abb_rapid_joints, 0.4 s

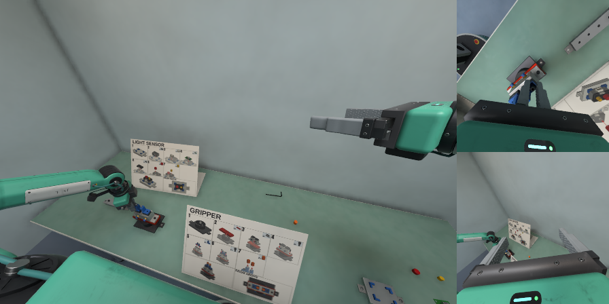R joints 69 37 -21 142 -108 86 45, 437 -102 1507, 64 70 -32, 71 -69 -11, 110. L joints 43 91 -75 110 -101 60 147, 387 550 991, 0 0 -100, 82 58 0, 14. Torso joints 836. Base. Head 15 40. Camera 137 24 1637, 74 20 -64, 26 -96 0
T_ROB_R: MoveAbsJ [69.4,37.5,-20.6,141.8,-107.7,86.0,45.4], vmax, fine, tool0;
T_ROB_R: g_MoveTo 110.0;
T_ROB_L: MoveAbsJ [43.4,91.0,-75.4,110.0,-101.2,59.7,147.3], vmax, fine, tool0;
T_ROB_L: g_MoveTo 13.7;
Set_torso [835.5];
Set_base [0.0,0.0,0.0];
Set_head [15.3,39.5];

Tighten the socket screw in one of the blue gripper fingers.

T_ROB_L: MoveAbsJ [42.4,90.4,-73.9,109.1,-100.9,60.3,105.5], vmax, fine, tool0;
T_ROB_L: g_MoveTo 0.0;
